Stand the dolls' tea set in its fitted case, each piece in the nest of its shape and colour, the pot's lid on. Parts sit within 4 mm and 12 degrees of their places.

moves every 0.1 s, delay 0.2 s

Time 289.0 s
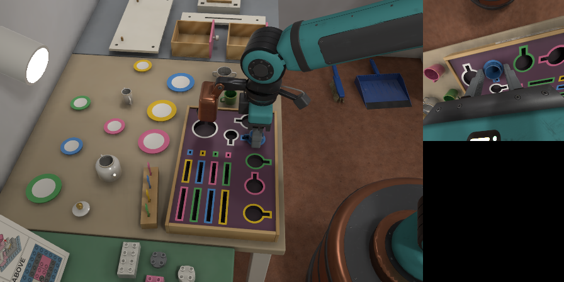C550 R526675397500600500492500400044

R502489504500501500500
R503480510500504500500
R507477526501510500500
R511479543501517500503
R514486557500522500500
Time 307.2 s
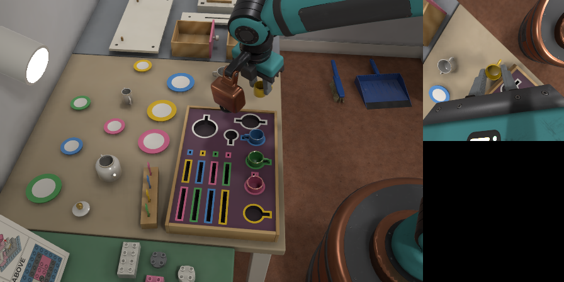C550 R530665426517596520576500435032

R493494427499504500500
R493495427499504500500
R493496427499505500500
R493497427499505500500
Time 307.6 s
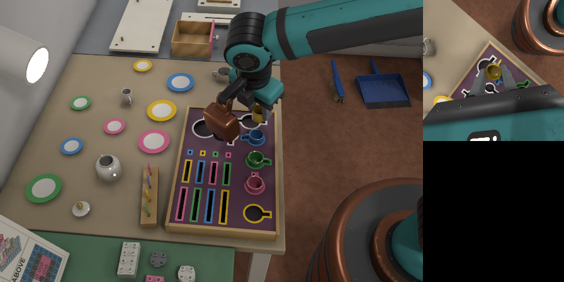C550 R527663403518596520573500431032

R493497427499505501500
R492499427499504500500
R492500427499504500500
R492504428499504500500
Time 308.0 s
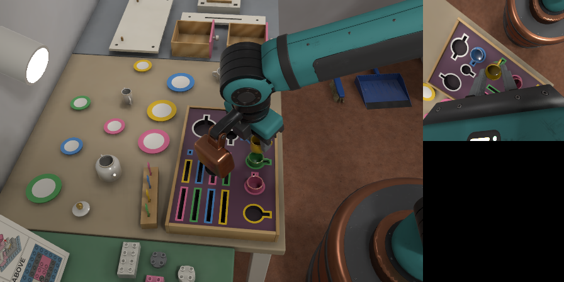C550 R525663380519596519569501427032

R493507430499505500500
R495511440
R496517455499503500500
R498517472
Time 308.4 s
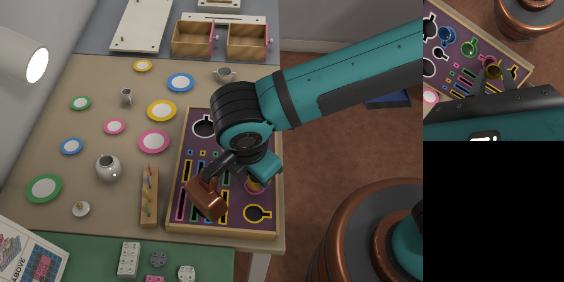C550 R522664357520596518566501425032

hold
R500505494
hold
hold
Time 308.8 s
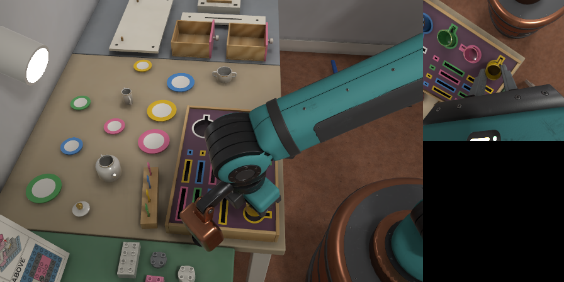C550 R522669348520596517564500423032

hold
R501502501
R501505501
R501508501
R501508500
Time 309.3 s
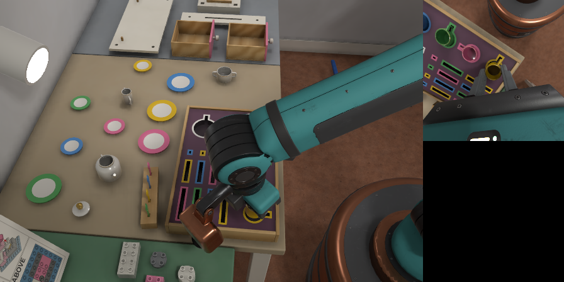C550 R521669348520597517564500423032

R501510500
R501510500
R501508501
hold
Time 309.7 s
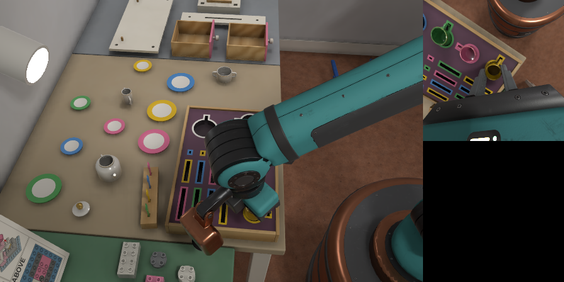C550 R521672348520596517564500423032

hold
hold
R501499500
hold
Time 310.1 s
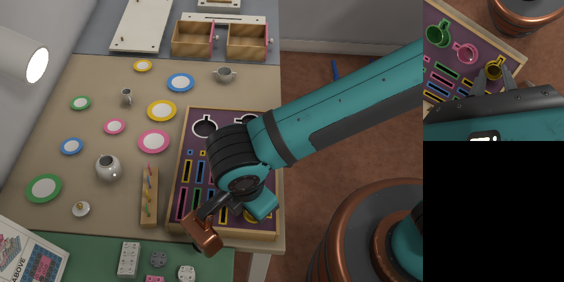C550 R522674348520597517564500423032

R501499500500500501512
hold
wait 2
R500493501
R499482503
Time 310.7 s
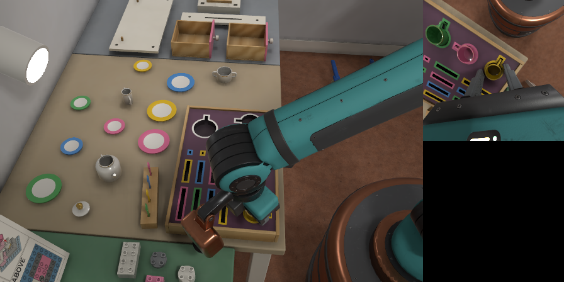C550 R522674348519597517564500423044

R492473511499504500500
R481469523499509501500
R469472536498515502500
R462478545498519503500
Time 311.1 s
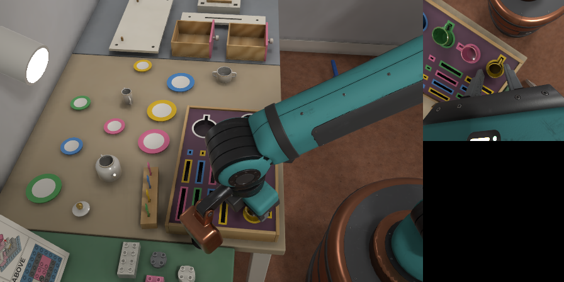C550 R520669350520597516563500422044

R458485550498521504500
R457490552498522504500
R455494553499522505497
R455497553499522505500
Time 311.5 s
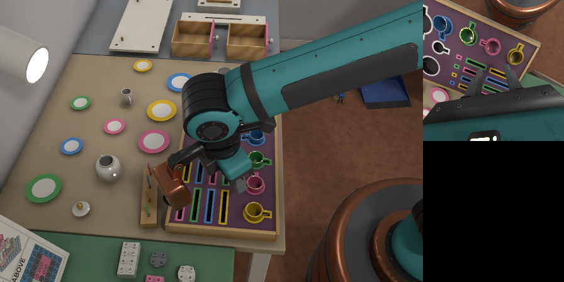C550 R510663361519598510548500412044

R455499554499522505500
R455501554500522505500
R454502554500521505497
R454503554500521505500
